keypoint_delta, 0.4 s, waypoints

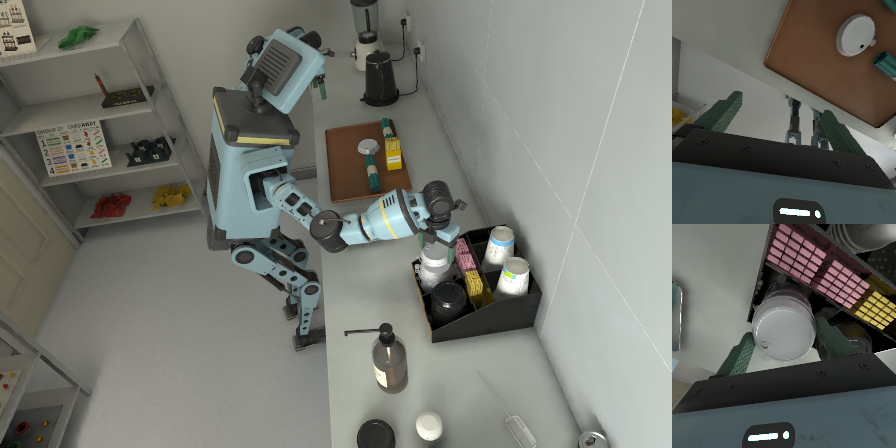R 145 1006 883, -1 100 1, 72 2 -69, 85. L -208 918 1774, 1 100 -1, 33 -1 -94, 110. Base. Camera 1165, -10 69 72, 99 15 0

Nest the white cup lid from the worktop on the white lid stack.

R501501500505501494499498501 L500500500 B500500500
